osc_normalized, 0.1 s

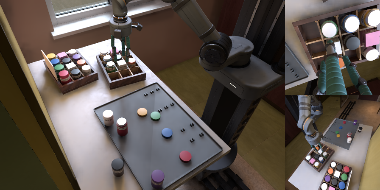R 441 -363 115, 2 1 -100, 35 -94 0, 54. Camera 853 464 779, -38 -58 -72, -84 53 2

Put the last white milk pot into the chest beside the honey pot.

[0.080, 0.100, 0.015, 0.000, 0.000, 0.000, 0.16]
